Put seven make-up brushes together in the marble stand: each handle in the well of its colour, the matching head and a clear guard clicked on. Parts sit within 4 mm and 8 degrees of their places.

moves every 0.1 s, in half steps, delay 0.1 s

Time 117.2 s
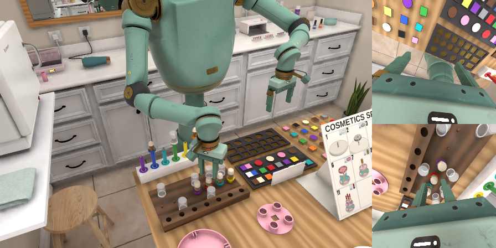C534 R509658409500600501411499545035e452600451 L588638483499600500417500444110e621577547

R500502500
hold
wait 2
R499516502
R499534502
R499550502
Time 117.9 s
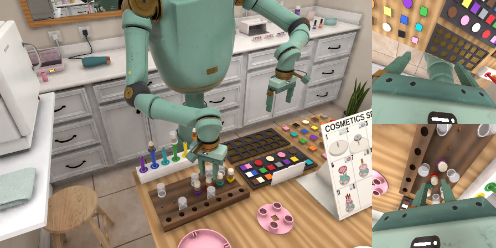C534 R509661409500600501411499545035e452600452 L588638483499600500417500444110e621577547

R500556500
R500548500
R500532500
R498518501
R499510502
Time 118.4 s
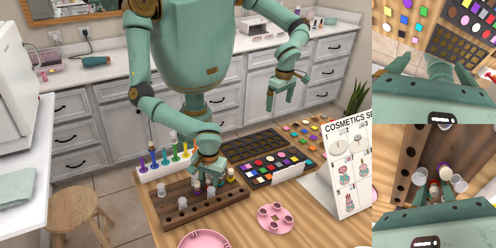C534 R509673409500600501411499545035e455601453 L588638483499600501417500444110e621577547

R501504502
hold
hold
R500500500500500500465
hold
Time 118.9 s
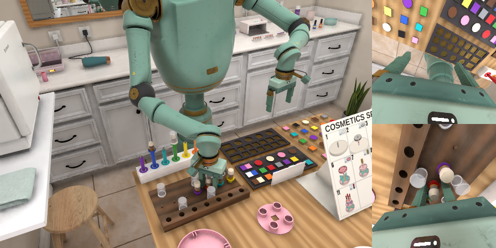C534 R509674409500600500411500545035e455601453 L588638483499600501417500444110e621577547

hold
hold
R498496501
R498484501
R501466502
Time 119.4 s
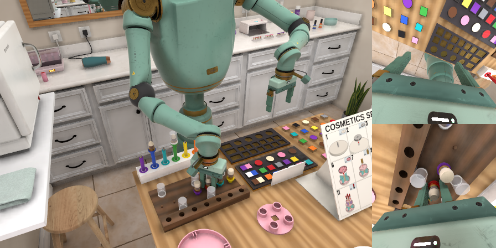C534 R509672409500600500411500545027e455601453 L588638483499600501417500444110e621577547

R499446504
R499430511e484500500
R500420523
R500418537
R500422552
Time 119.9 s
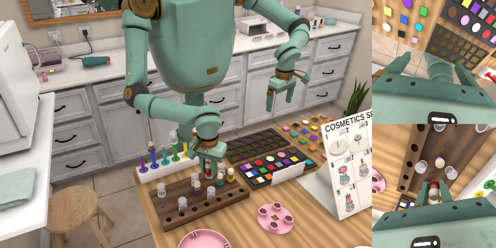C534 R509654414500600500411500545027e449601454 L588638483499600501417500444110e621577547

R500430562502498501500
R500438570
R501442574
R501450579
R502456584e480480480
